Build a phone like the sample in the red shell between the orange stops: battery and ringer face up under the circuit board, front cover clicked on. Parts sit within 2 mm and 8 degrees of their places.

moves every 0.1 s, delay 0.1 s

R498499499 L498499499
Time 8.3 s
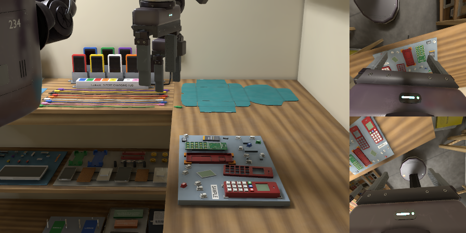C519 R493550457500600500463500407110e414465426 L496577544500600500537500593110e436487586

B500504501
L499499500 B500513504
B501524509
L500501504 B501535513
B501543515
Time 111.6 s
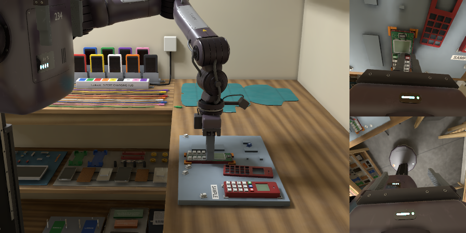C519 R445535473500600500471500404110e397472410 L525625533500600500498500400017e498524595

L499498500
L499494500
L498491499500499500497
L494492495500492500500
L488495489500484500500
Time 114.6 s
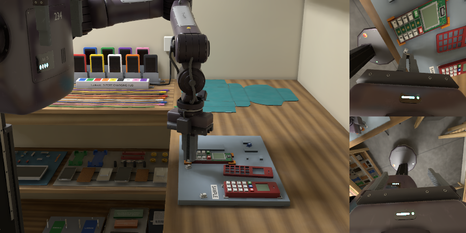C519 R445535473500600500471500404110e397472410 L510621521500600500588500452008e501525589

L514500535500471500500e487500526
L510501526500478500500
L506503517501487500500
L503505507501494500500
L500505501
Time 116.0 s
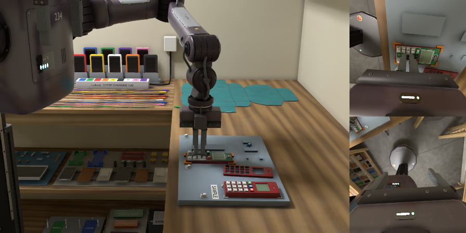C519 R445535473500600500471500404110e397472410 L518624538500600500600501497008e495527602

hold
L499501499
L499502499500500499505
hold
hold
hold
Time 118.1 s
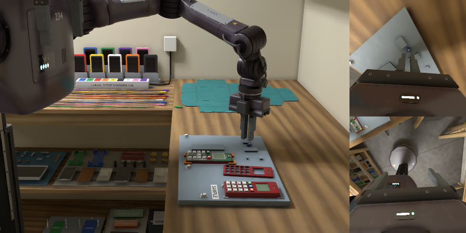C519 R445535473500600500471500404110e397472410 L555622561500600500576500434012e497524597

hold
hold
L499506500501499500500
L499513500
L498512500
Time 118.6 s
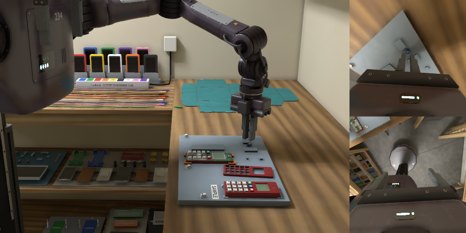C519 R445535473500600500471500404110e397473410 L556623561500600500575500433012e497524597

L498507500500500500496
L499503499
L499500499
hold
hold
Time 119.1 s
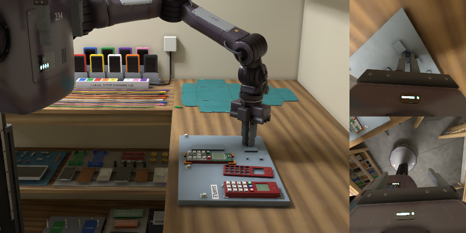C519 R445535473500600500471500404110e397473410 L556627561500600500575500434008e498526596

hold
L499498500500500500497
L499492500
L498486499500501500500
L494486496500509500500
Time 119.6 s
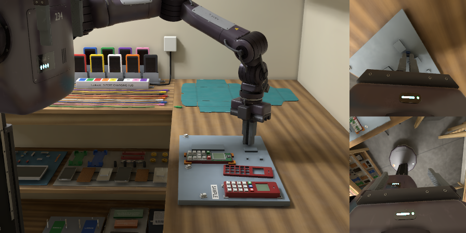C519 R445535473500600500471500404110e397473410 L556625561500600500575500433008e498526596

L489489493500521500500
L483494489500536500500
L477497485500548500500
L474499483500554500500
L474499482499556500500
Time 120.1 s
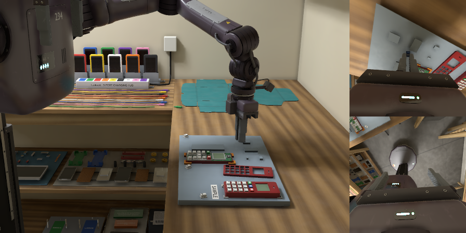C519 R445535473500600500471500404110e397473410 L547621555500600500521500402008e496521599

L475499482500556500500e499497501
L474499483500555500500e500501500
L474499483500556500500e500499500
L475499482500556500500
L476499482500554500500e502501497
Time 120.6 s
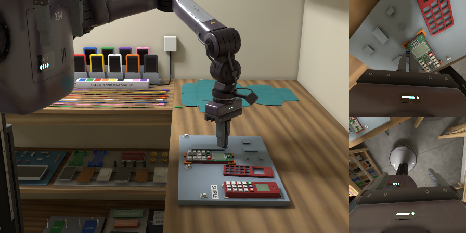C519 R445535473500600500471500404110e397472410 L533621546500600500423500436008e495519600

L477500485500550501500
L482501489500537501500
L489502492499523500500
L494504497499511500500
L498505500500503500500
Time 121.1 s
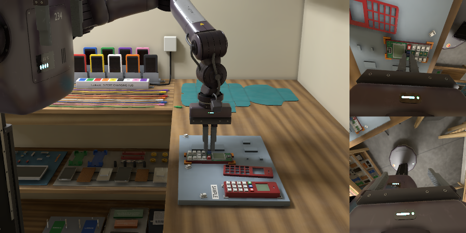C519 R445535473500600500471500404110e397472410 L524622539500600500400500501008e496519599

L499503500
hold
hold
L499500500
L499501501500499500505
hold
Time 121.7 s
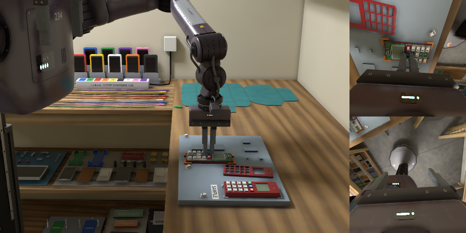C519 R445535473500600500471500404110e397472410 L524624539500600500400500502008e496519598

L499500500
hold
hold
hold
hold
L499495500
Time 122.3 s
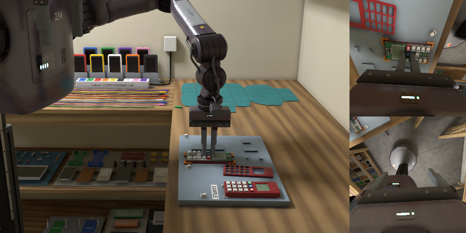C519 R445535473500600500471500404110e397472410 L524624539500600500400500502013e496519598

L499491501500499500500
L497493505500491500500
L494497512500480500500
L491499522500465500500
L489499529500452500500
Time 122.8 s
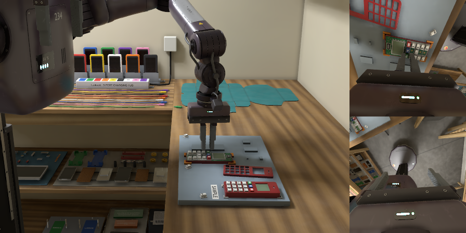C519 R445535473500600500471500404110e397472410 L523622542500600500401500486013e494519602

L487500532500446500500e480507528
L487500533500445500500
L487499533501445500500
L487499532501444500500
L487499532500445500500
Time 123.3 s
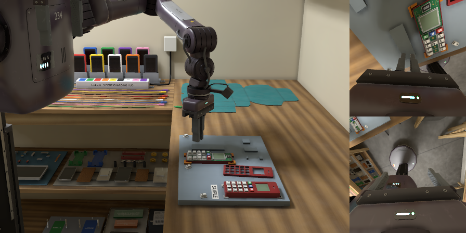C519 R445535473500600500471500404110e397472410 L517622560500600500459500409013e482525618

L487500532500445500500
L488500531501447500500
L488499529501451500500
L491499521500463500500
L494499513500477500500
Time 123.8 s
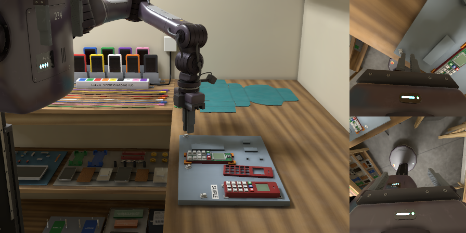C519 R445535473500600500471500404110e397472410 L511622576500600500549500413013e465531630

L497499505500489500500
hold
hold
hold
L499506500
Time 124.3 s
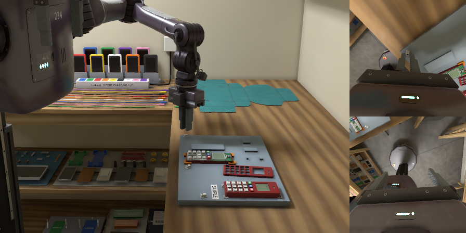C519 R445535473500600500471500404110e397472410 L509622581500600499573500432013e461532632

L499512500
L499512499
L499508499501500500495
hold
hold
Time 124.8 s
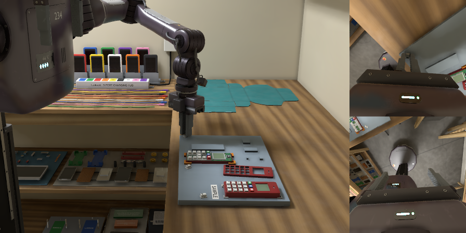C519 R445535473500600500471500404110e397472410 L509627581500600500573500432013e463532631

hold
hold
hold
L499498499500500500497
L499493499
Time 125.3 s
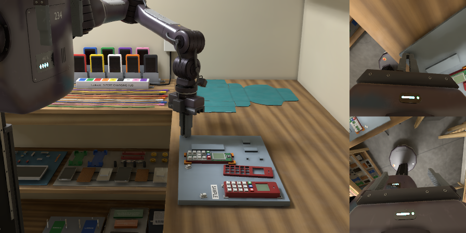C519 R445535473500600500471500404110e397472410 L509627581500600500573500432008e463532631

L499487498500502500500
L499486494500509500500
L500488487500520500500
L500493478500535500500e517492490
L501498469500548500500e525488486
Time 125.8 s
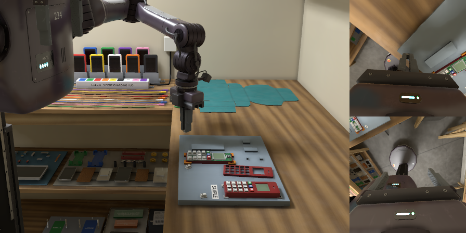C519 R445535473500600500471500404110e397472410 L510621577500600500556500417008e464531631

L501499466500554500500e529488482
L501499466500555500500e528490481
L500499465499555500500e527490479
L500499465499555500500e527490476
L501499466500555500500e527490473
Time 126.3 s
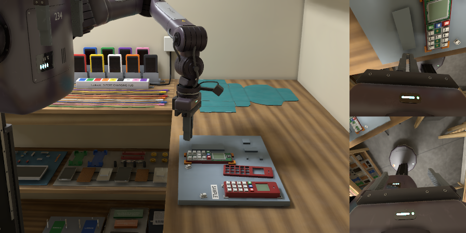C519 R445535473500600500471500404110e397472410 L510621558500600500456500410008e479525621

L501500466500555500500e525491473
L500499467500553500500e523491471
L500499469499549500500e519492473
L500501477499537500500e514496478
L500503486500523499500e509498486
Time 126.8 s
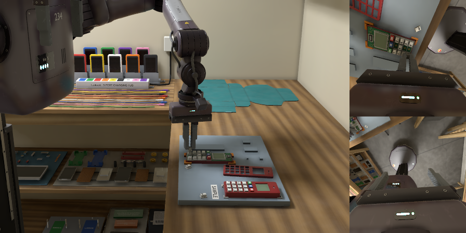C519 R445535473500600500471500404110e397473410 L511622540500600500401500487008e492520605

L499504494500511499500
L499505499
L499503500
L499501500
hold
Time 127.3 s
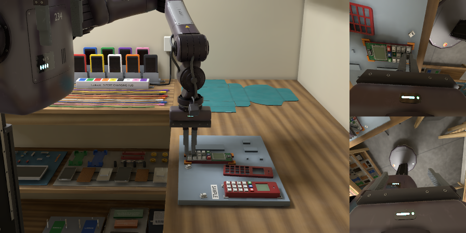C519 R445535473500600500471500404110e397473410 L511624538500600500400500502008e494520601

hold
L499501500
L499502500500501500505
hold
L499500500500500500500
hold
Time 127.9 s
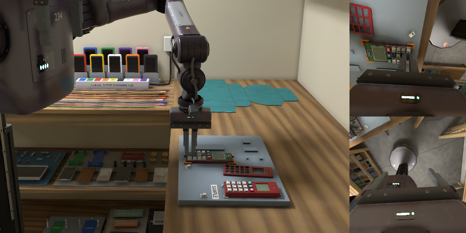C519 R445535473500600500471500404110e397473410 L511625538500600500400500503008e495521601

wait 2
L499498500
L499494500
L500491499500498500500
L500493491500491500500
L501496480500481500500
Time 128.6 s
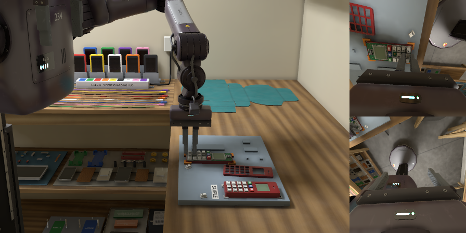C519 R445535473500600500471500404110e397473410 L511623538500600500400500502013e494520601

L504498466500467500500
L505499454500455500500
L505500449500449500500e518508454
L505499448500447500500e515509453
L504499448500447499500e511509452
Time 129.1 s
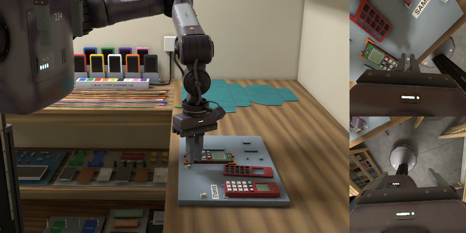C519 R445535473500600500471500404110e397472410 L514622518500600500422500438013e502523584

L504499448500447499500e507504450
L505499451500449500500e503501450
L505499455500453500500e499500452
L503500466500465499500e498504466
L502499479499478499500e497501478
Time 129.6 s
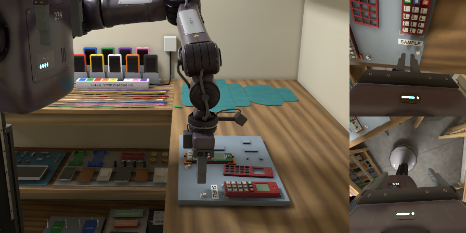C519 R445535473500600500471500404110e397472410 L517622490499600501508501400013e505525557

L501499491499489499500
hold
hold
hold
hold
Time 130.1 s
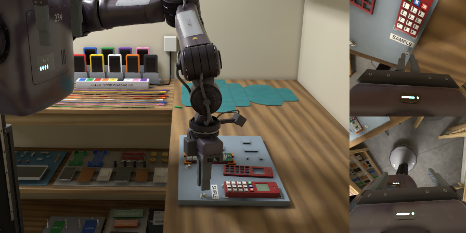C519 R445535473500600500471500404110e396473410 L517622484500600500529500404013e504525551

hold
L500499502
hold
hold
L499500501
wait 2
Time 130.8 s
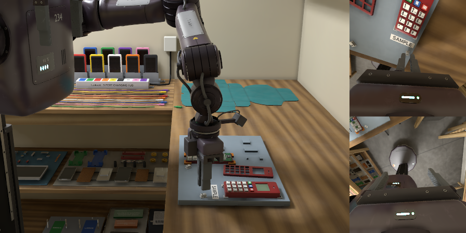C519 R445535473500600500471500404110e396473410 L517622484500600500528500404013e504525551

L499506501
L499512501
L499512501
L499508501500500500495
hold
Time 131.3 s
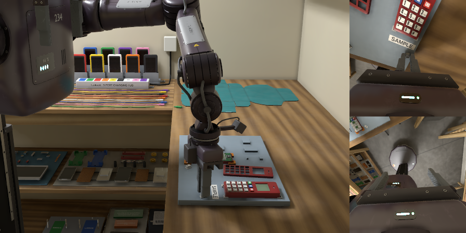C519 R445535473500600500471500404110e396473410 L517626484500600500528500404013e504527551

hold
hold
hold
hold
L500498501500500500497
L500493501
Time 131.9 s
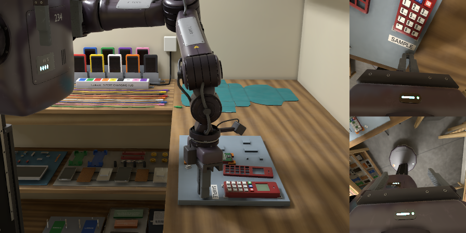C519 R445535473500600500471500404110e396473410 L517627484500600500528500404008e504528551

L499487502500501500500
L499486510500509500500
L500489520500519500500
L502494534500533500500
L502498547500546500500
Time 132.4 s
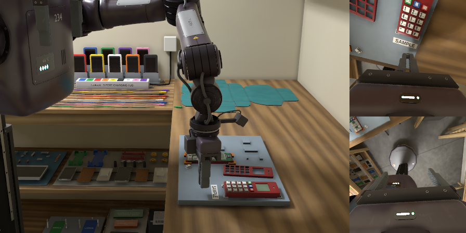C519 R445535472500600500471500404110e396473410 L518622488500600500514500401008e505524555

L502499552500551501500e496480540
L502499553500552501500e493479539
L503499552500553500500
L502500552500553500500
L502500550500551500500e488503545
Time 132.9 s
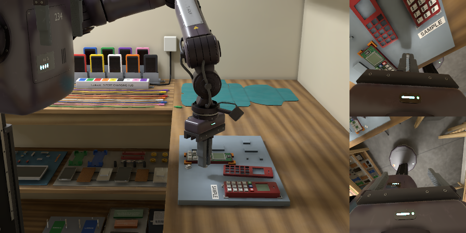C519 R445535473500600500472500404110e397473410 L520621516500600500427500431008e502514578

L502500546500547500500e488519547
L501501535500536500500e489515534
L501503522500523500500
L500504510501511500500
L499504502
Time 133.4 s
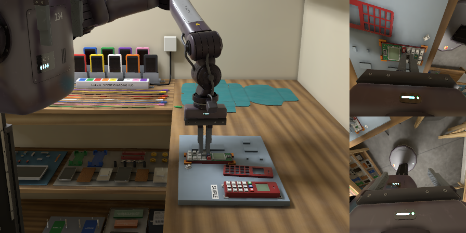C519 R445535473500600500471500404110e397473410 L521622538500600499400500500008e496517598

L499503499
hold
hold
hold
hold
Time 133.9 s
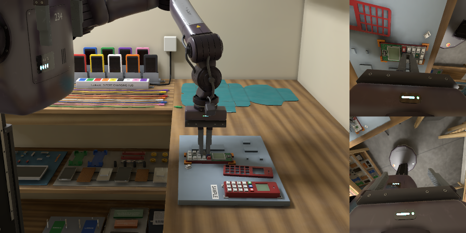C519 R445535473500600500471500404110e397473410 L521624538500600500400500502008e496518598

hold
L498499499
hold
L499499499
hold
L499499500
hold
L499500500
L499501500500500500505
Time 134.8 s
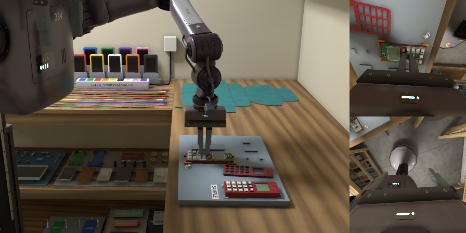C519 R445535473500600500471500404110e397473410 L521623538500600500400500502008e496518597

hold
hold
hold
hold
hold
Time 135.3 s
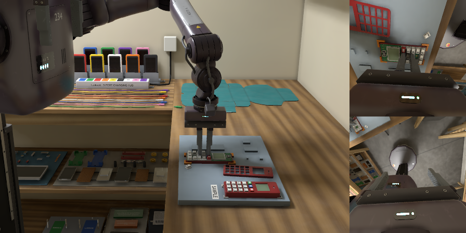C519 R445535473500600500471500404110e397473410 L521624538500600500400500502013e496518597

hold
L499495500
L499492500500498500500
L497493498500490500500
L495497496500481500500
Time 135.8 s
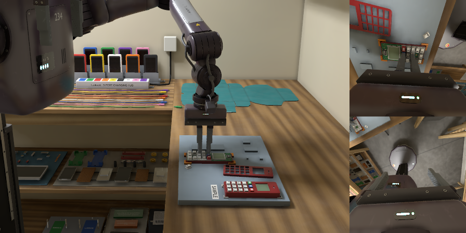C519 R445535473500600500471500404110e397473410 L521622538500600500400500499013e496517598

L493499492500467500500
L491500490500454500500
L491499489500448500500e504508495
L490499488500447500500e505507492
L490499488501447500500e505506493
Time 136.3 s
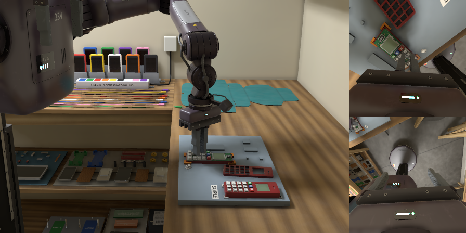C519 R445535473500600500471500404110e397473410 L517622533500600500430499429013e497521597

L490500488500447500500e504506494
L489500488500446500500
L490499489500446500500
L490499489500449500500
L491499490500453500500
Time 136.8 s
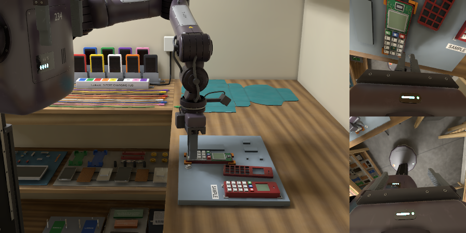C519 R445535473500600500471500404110e397473410 L512622527500600500514500401013e499525594

L493499492500464500500
L495500495501477500500e503501494
L497500497501489500500
L499499499500497500500
hold
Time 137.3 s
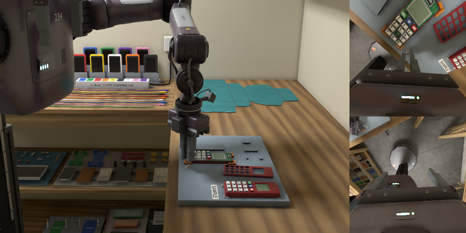C519 R445535473500600500471500404110e397473410 L509622523500600500566501425013e500527591

hold
L499507501
L499513501
L499512500
L499507500500500499495
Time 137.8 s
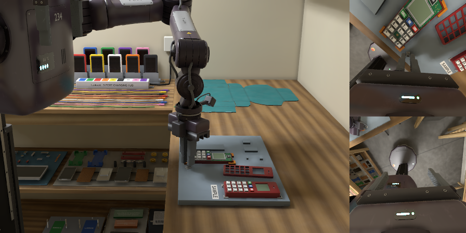C519 R445535473500600500471500404110e397473410 L509625523499600500566500425013e500529591

L499503500
hold
hold
L499498500
L499493500500500500497
L499487500500502500500
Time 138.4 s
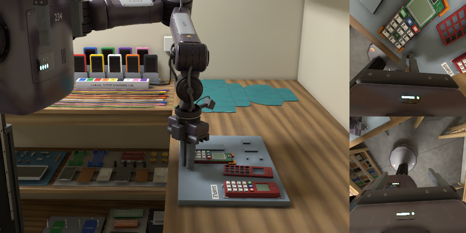C519 R445535473500600500471500404110e397473410 L509627523500600500566500425008e500530591

L500486502500509500500
L501489505500519500500
L502494508500534500500e497491506
L503498510500546500500e497490505
L503499512500551500500e496492507
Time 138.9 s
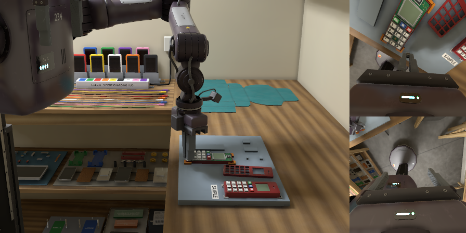C519 R445535473500600500471500404110e397473410 L510621525500600500540500408008e499526593

L503499512500553500500e496493507
L503499512500554500500e496493506
L502500512500553500500e496493506
L503500512500553500500e496493506
L503499512500553500500
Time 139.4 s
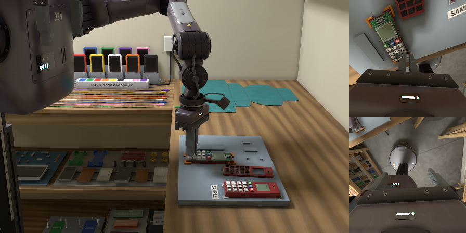C519 R445535473500600500471500404110e397473410 L512621532500600500444500417008e497522597

L503499511500552500500
L503500511500548500500
L502501508500536500500
L501502505500522500500
L500504502500511500500
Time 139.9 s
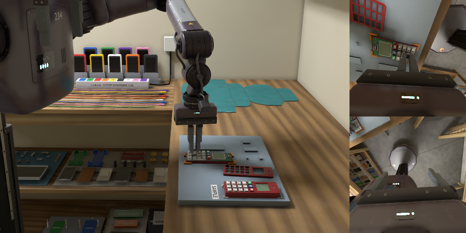C519 R445535473500600500471500404110e397472410 L514622538500600500400500493008e494519601

L499505500
hold
hold
hold
L499500500
L499501501500499499505
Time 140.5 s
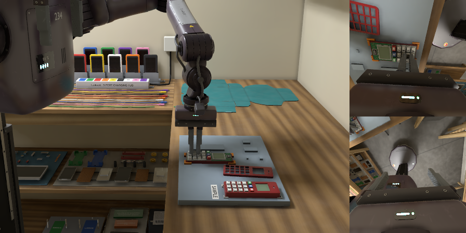C519 R445535473500600500471500404110e397472410 L514623538500600500400500502008e495520601

hold
L499500500500500500500
hold
hold
hold
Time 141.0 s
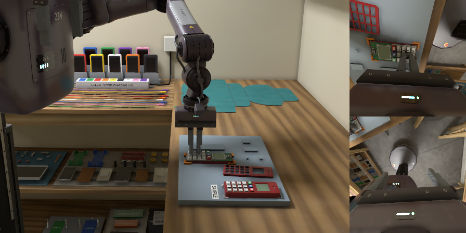C519 R445535473500600500471500404110e397472410 L515624539500600500400500502009e495520601

Le501496497
L499495500
L500491499500499500540
L506493495500491500540
L514498490500481500537
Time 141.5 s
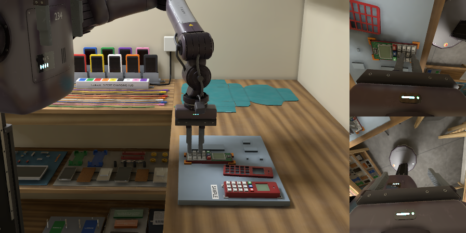C519 R445535473500600500471500404110e397472410 L515622538500600500400500501027e494518601

L526500483500467500500
L537499477500455500500
L541499475500450500500
L540499474500449500500
L538499475500450499500e512510463
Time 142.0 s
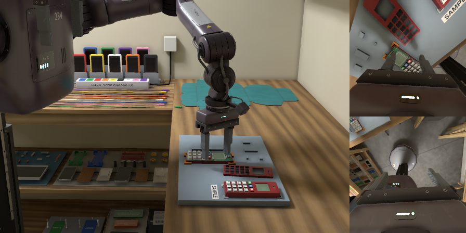C519 R445535473500600500471500404110e397472410 L529622530499600500416499446064e501522589

L536499478501453499500e510509461
L527499483500465499500
L516499489500478499500
L507499496500490499500
hold
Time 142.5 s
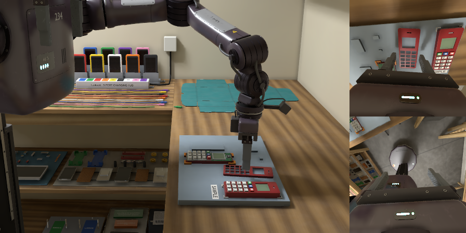C519 R445535473500600500471500404110e397472410 L548622517500600500485500401064e505527572

L499499501500500500500
L499499501
hold
hold
hold
L499499501
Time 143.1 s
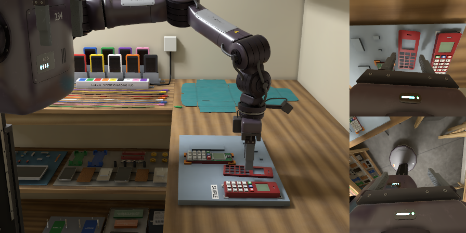C519 R445535473500600500471500404110e397473410 L548622517500600500487500401064e505527571

hold
L499499501
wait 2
L499503500
L499508500
L499511500
L499510500
